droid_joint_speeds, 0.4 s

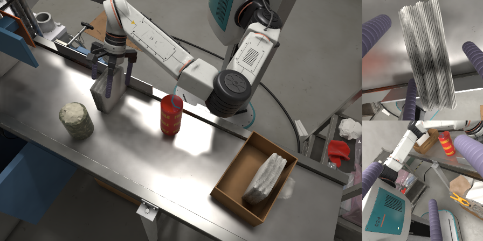R joints 146 61 58 113 25 -65 113, 450 -58 1309, -14 96 -24, 95 20 25, 116. L joints 101 49 93 107 -59 -130 -35, 640 261 1036, 32 31 -90, 69 -72 0, 116. Torso joints 679. Camera 635 855 1803, -21 -44 -87, -95 32 7

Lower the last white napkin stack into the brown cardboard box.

[0.00, 0.00, 0.00, 0.00, 0.00, 0.00, 0.00, 0.00, 0.00, -0.01, 0.00, -0.01, 0.00, 0.00, 0.00, 0.57, 0.000]
